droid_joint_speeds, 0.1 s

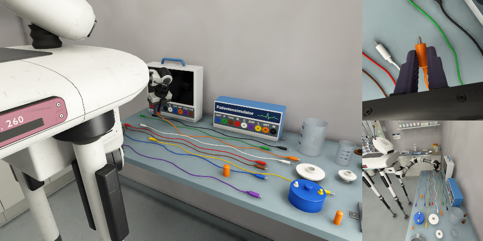R joints -64 107 91 96 -82 -90 -96, 787 219 74, 17 38 -91, 90 -43 -1, 13. Torso joints 551. Base. Camera -103 -472 535, 77 47 -42, 51 -86 -2

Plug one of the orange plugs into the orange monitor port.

[-0.01, -0.01, -0.10, 0.08, 0.04, 0.15, 0.52, 1.00, 0.002, 0.000, 0.000, 0.00]
